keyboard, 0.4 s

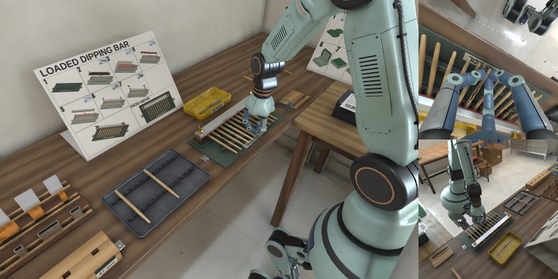R 172 608 710, 0 100 0, -67 0 -74, 3, tips 0 -14 146, 6 4 145, -6 4 146. Base. Camera 634, 1 68 73, 100 -2 0

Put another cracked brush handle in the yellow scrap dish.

> d7 s7 x3 thumb 0 1 0 index -2 -1 -1 middle 1 -1 -1
